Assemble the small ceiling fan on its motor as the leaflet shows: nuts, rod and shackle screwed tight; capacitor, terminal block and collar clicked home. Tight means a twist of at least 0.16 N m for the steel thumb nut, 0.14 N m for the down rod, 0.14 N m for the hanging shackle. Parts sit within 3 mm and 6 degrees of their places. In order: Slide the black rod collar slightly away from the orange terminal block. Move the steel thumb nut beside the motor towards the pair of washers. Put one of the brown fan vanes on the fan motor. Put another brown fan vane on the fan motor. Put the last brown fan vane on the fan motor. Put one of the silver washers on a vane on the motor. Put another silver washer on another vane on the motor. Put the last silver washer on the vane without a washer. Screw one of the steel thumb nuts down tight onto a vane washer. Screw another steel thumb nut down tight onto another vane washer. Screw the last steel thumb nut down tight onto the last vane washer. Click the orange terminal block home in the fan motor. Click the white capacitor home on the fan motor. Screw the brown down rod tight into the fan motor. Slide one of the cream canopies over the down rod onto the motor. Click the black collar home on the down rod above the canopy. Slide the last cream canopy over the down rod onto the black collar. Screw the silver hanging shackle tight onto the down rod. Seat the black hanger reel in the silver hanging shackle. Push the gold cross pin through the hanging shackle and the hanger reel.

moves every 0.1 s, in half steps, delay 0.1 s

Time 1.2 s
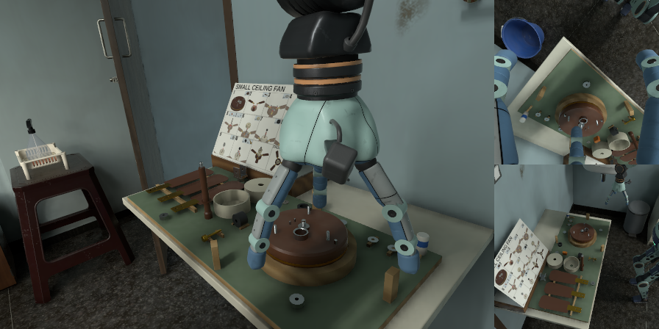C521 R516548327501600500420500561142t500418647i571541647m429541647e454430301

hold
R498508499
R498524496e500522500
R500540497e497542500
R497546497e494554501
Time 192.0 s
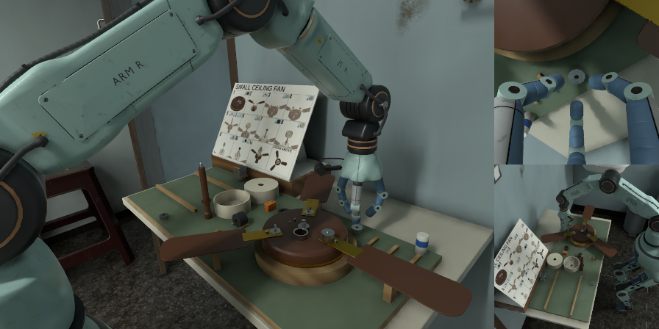C521 R555592412500600500543500590035t500475647i522513646m478513646e494483372

R497530500
R497532500
R500530500
R501526498
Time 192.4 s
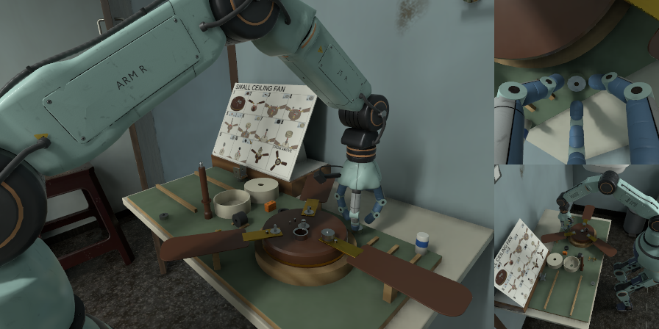C521 R554598412500600500543501590035t500475647i522513646m478513646e495486373

R500520500
hold
R500502500
hold
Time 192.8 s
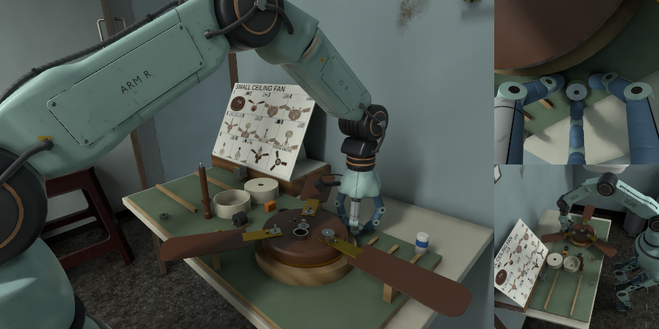C521 R554602412500600500543500590035t500475647i522513646m478513646e496488374

hold
Rt500505500i497498500m504498500
hold
Rt500505500m504498500
Rt500505500i497498500m504497500
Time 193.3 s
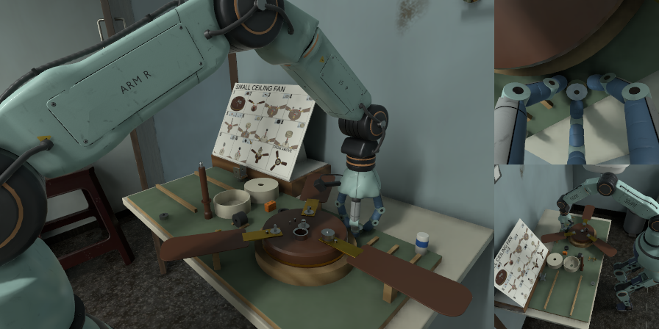C521 R554602412500600500543500590027t500479647i519511646m481511646e496488373

Rt500505500i497498500m504497500
Rt500505500i497498500m504497500
Rt500501499i500500501m501499499
Rt500505498i495497498m506496497
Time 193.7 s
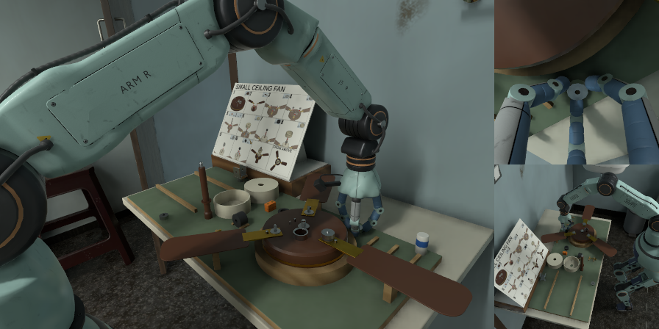C521 R554602412500600500543500590023t500482647i518510647m483510647e496488373

Rt500509496i489494495m511494494
Rt500512494i486492492m514492492
Rt500511495m513492493
hold
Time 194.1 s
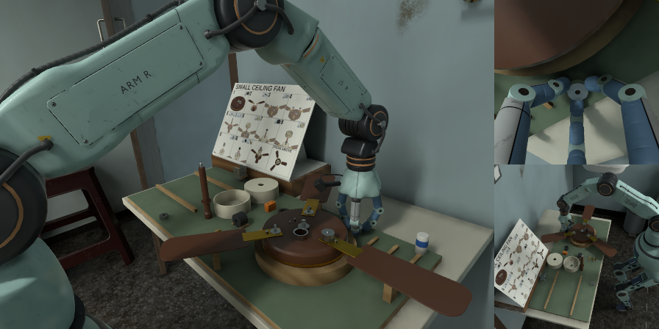C521 R554602412500600500543500590020t500483646i516510646m485509646e496488373

Rt500509496i489492494m512493494
Rt500507497i492494496m509495496
hold
Rm508495496
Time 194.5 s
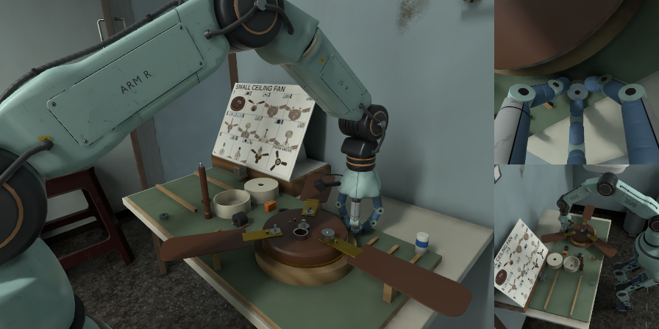C521 R554602412500600500543500590020t500483646i517510646m484509646e496488373

hold
R498492499500494500500
R496468499500476500500
R492448501500454500500
R484442500500434500500
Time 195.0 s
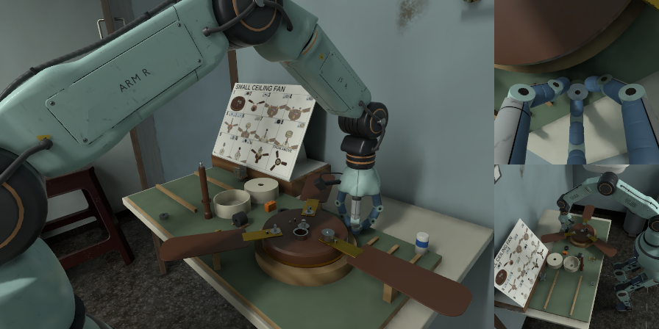C521 R554597412500600500532500595020t500483646i517510646m484509646e494484372

R479446501500422500500t500508496i491493495m510495495
R477450500500418500500t500509496i489492494m511494495
R476456498499418502500t500510495i488492493m512493494
R473460499499416502500
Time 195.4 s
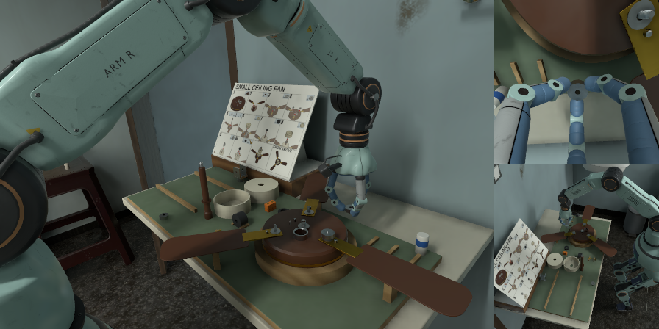C521 R549586412501600500475500597020t500483646i517510646m485509646e488475370

R472462500502414501500
R468466502502416501500
R463472501499418502500
R459478500499416502500
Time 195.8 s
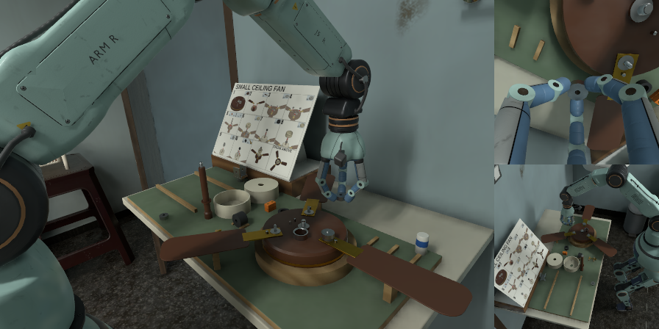C521 R543578412500600500423500563020t500483646i517510646m485509646e482468369

R454486499500416500500
R447494499500416500500
R447504499499418502500
R454518499499428502500
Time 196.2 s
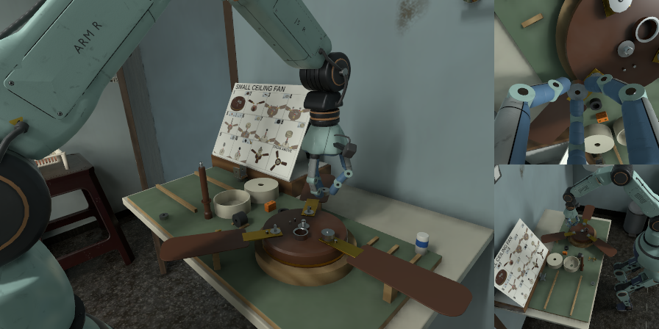C521 R531576411501600500400501498020t500483646i517510646m485509646e476462368

R467526499502444501500
R483518499502470501500
hold
Rt500508497i491493496m509495496
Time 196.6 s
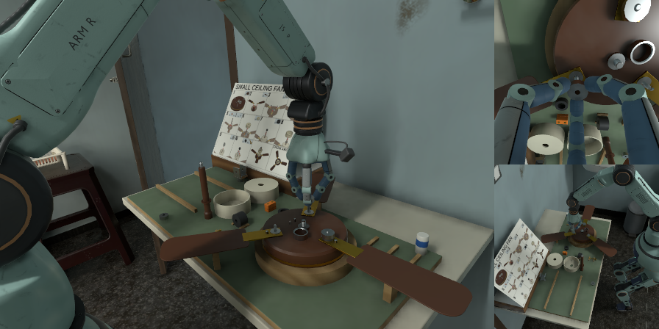C521 R526580411500600500404500472020t500483646i517510646m485509646e475461368

R500498500500500500500t500507497i492494496m508495497
R500500500
R502504501
R502510501m508495496
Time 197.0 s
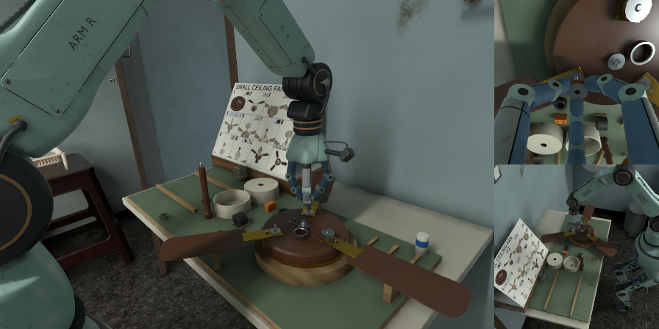C521 R526580411500600500404500472020t500483646i517510646m484509647e475462368

R500510503
R500510503
R500510500
R500510500
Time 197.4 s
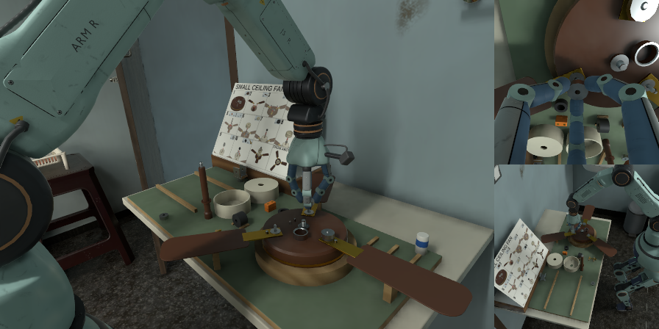C521 R526582412500600500404500472020t500483646i517510646m485509646e476463369

R500510500
R500510500
R500510500
R500508500
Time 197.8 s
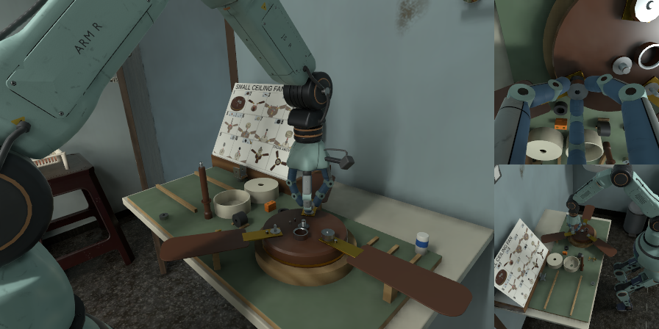C521 R526584412500600500404500472020t500483646i517510646m485509646e477464370

hold
hold
R500502500500544500500
R501502498500590500500
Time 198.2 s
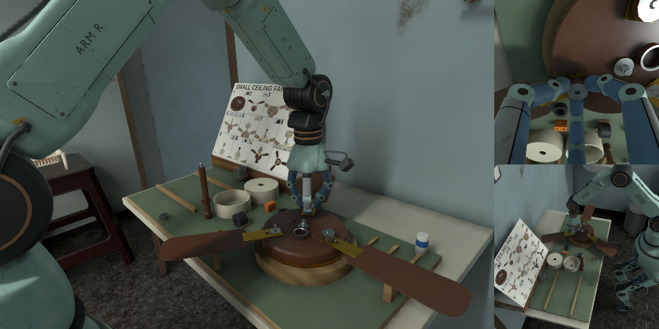C521 R526585412500600500403500476020t500483646i517509646m485509646e477464370

R501502498498606499500
R500502497498606499500
R498502499500608500500t500509496i490493495m509493495
R498500499500608500500
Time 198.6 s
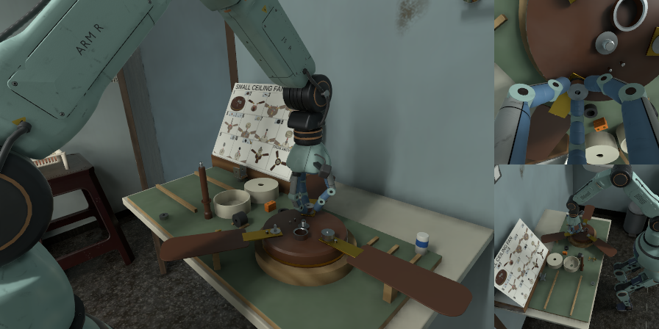C521 R526585411501600500414501551020t500483646i517509646m485510646e477464370

R498500499500608500500
R498502499500608500500i490494495
R498502499500608500500
R498500499499608502500
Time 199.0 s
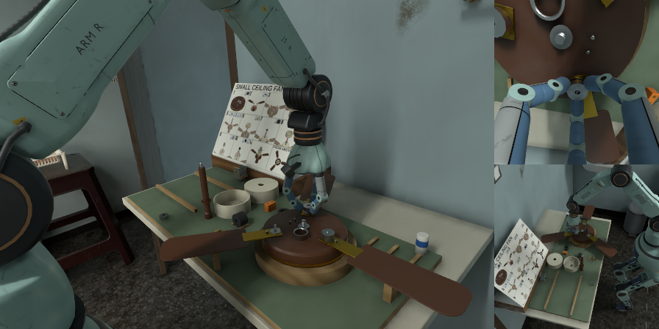C521 R526585411501600500478500598020t500483646i517509646m485510646e477464370

R498500499499606502500
R498502499500606500500
R497500500498608499500
R497500500498608499500m508492495
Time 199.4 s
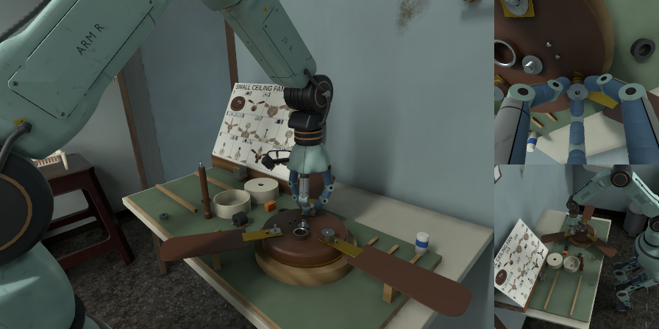C521 R526585411500600500555500584020t500483646i517509646m485510646e477464370

R499502502500610500500
R499500502501610498500
R499500502500608500500
R499500502500606500500
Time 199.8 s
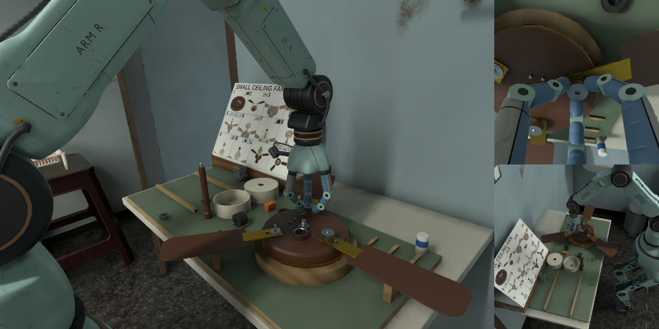C521 R526585411500600500599500517020t500483646i517509646m484509646e477464370

R499500502498606499500
R499500502498608499500
R499500502500608500500
R499500502500608500500
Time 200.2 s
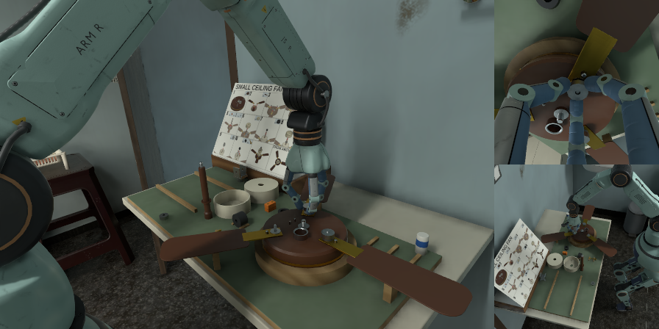C521 R526585412500600500575500434020t500483646i517510646m484509646e477464370

R502500501498608499500
R502500501498608499500
R502500501501608498500
R502500501501608498500
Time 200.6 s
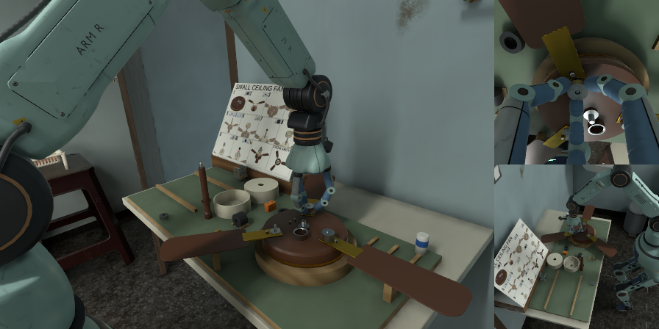C521 R526585412500600500514500401020t500483646i517510646m484509646e477464370

R500500500498608499500
R500500500497600500500
R500500500500564500500
hold
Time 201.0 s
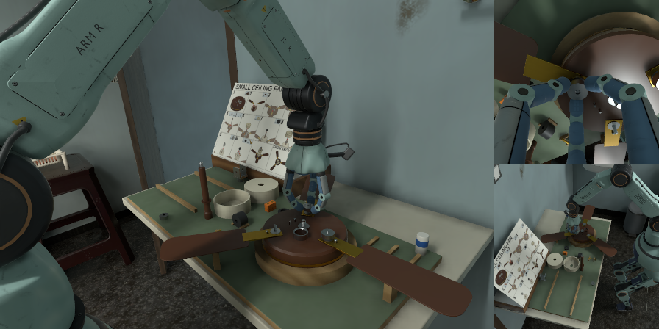C521 R526585412500600500441500420020t500483646i517509646m484509646e477464370

R500500500t501507497i491495496m507494497
Rt501506498i493496497m505496498
Rt500504498i495497497m504497498
R500500500500490500500t500502499i498499499m502499499
R500500500500472500500t500499500i501500500m499500500
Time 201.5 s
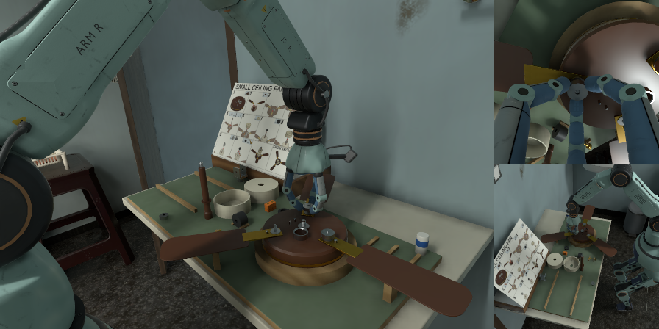C521 R526585412500600501440501420021t500482646i517510646m484509646e477464370

R500500500500440500500t500497500i503501500m497501500
R500500497500408500500
R500500497500392500500
R500500500499392502500i499499500
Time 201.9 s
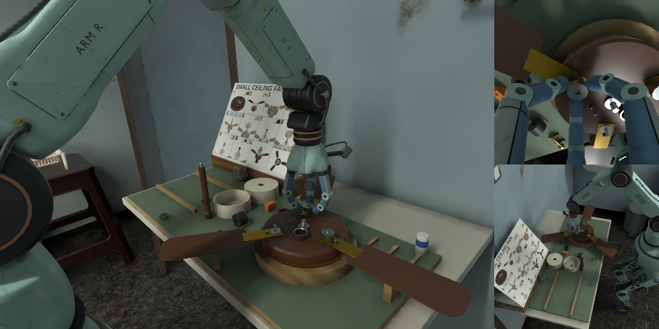C521 R526585411501600500498500400027t500479647i520511646m481510646e477464370

R500500500499390502500
R500500500502392501500t500498500i499500500m500501500
R500500500502392501500
R500500500502392501500i501501501
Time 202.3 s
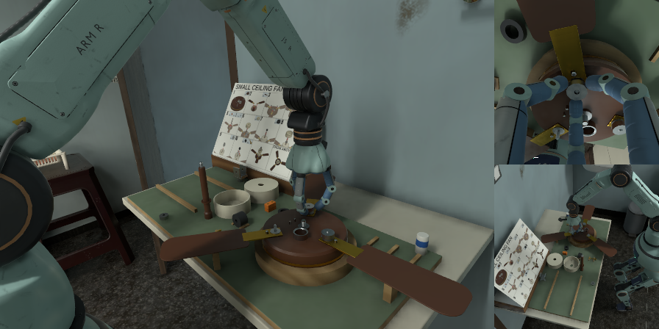C521 R526585411500600500571500430027t500478646i519511646m481511646e477464370

R500500500502390501500m499501500
R500500500500392500500
R500500500500390500500
R500500500500390500500
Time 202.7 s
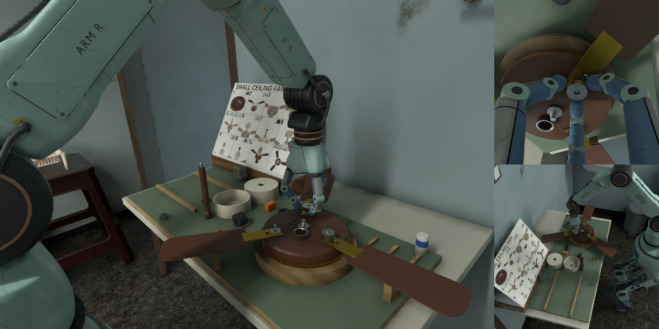C521 R526585411500600500600500494029t500477647i520511647m480511646e477464370

R500500500502390501500
R500500500502390501500
R500500500500390500500
R500500500500392500500
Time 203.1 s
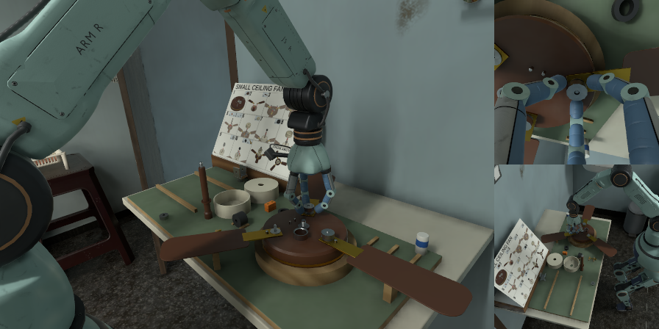C521 R526585411500600500572500570029t500477647i520511647m480511646e477464370

R500500500500392500500
R500500500500390500500
R500500500500390500500
R500500500499390502500
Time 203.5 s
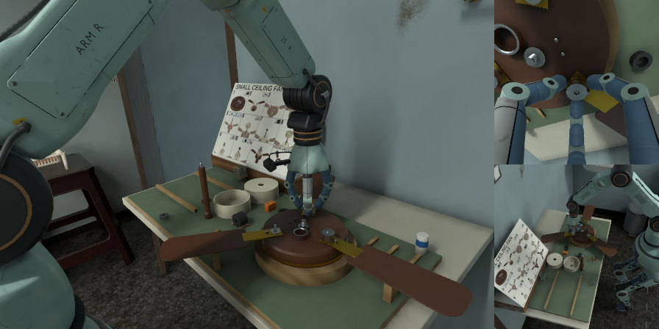C521 R526585411500600500488500599029t500477647i520511647m480511646e477464370

R500500500499392502500
R500500500500390500500
R500500500502390501500
R500500500502392501500
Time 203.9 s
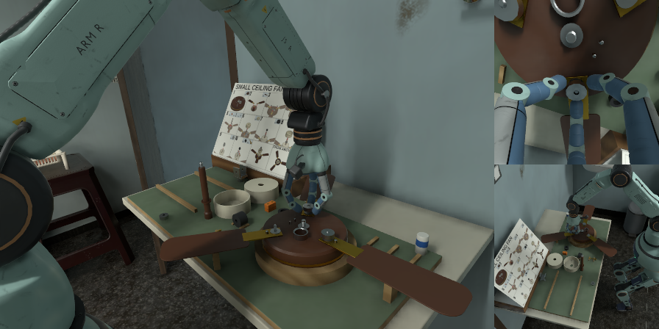C521 R526585411500600500426500567029t500477647i520511647m480511646e477464370

R500500500500392500500
R500500500500390500500
R500500500502392501500
R500500500502400501500
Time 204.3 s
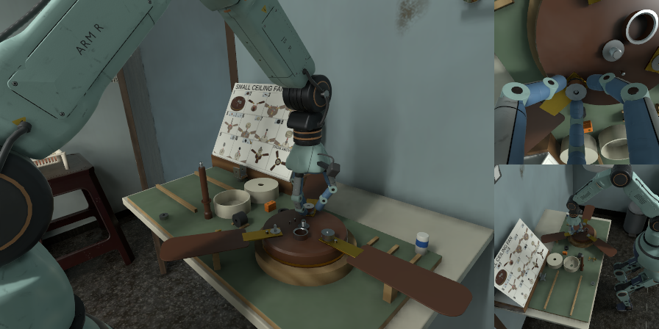C521 R526585411500600500400500492029t500477647i520511647m480511646e477464370

R500500500500436500500
hold
hold
hold
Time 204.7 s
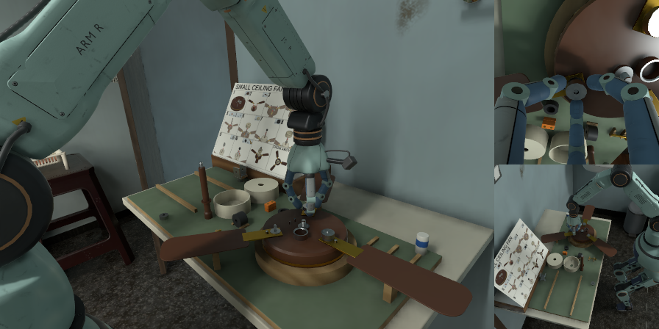C521 R526585411500600500410500455029t500477647i520511647m480511646e477464370

Rt500505500i495497500m504498500
R502500501500504500500
R502500501500510500500t500505500i495497500m504498500
R500500500500520500500t500499500i499500499m504497500
R500500500500554500500t500502499i496498498m502499499
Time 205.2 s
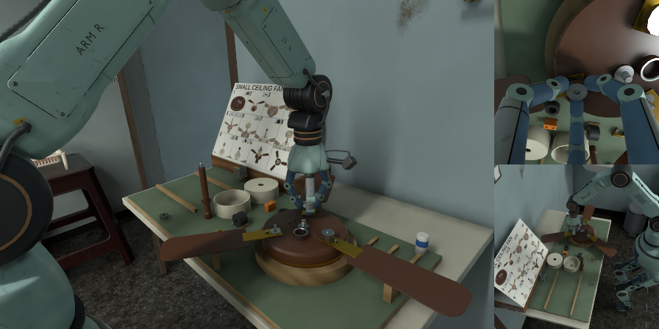C521 R526585412500600500408500460023t500481647i517510648m483510647e477464370

R500502500500588500500t500505497i492496496m505496497
R500502500498606499500t500510496i489494495m508494495
R500500500498610499500t500510496i488494495m510492495
R500500500500610500500
